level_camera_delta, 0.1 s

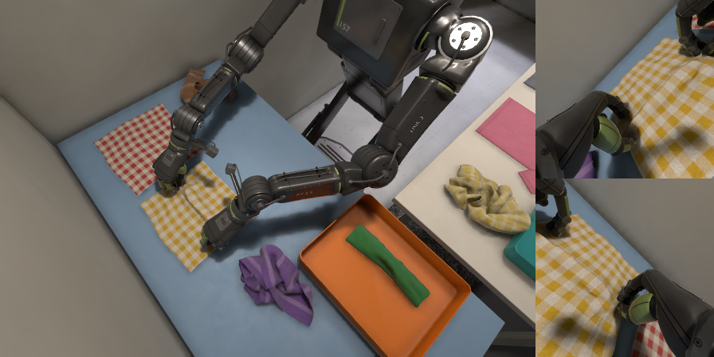R -233 816 399, -2 100 -3, -63 -4 -77, 0, tips 16 42 123, 23 55 125, 6 54 124, -10 43 56, -22 42 51. L -91 815 246, -1 100 -1, 86 1 51, 41, tips 15 -19 124, 24 -75 125, 6 -75 125, -10 -40 66, -21 -39 59. Base. Camera 830, 5 88 46, 100 -5 0

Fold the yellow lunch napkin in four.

R500503501500500500500t501511496i500495498m499494497r499500500l500500500 L501503500499500501475t502482497i499509499m500508498r500500497l501500497 B500500500
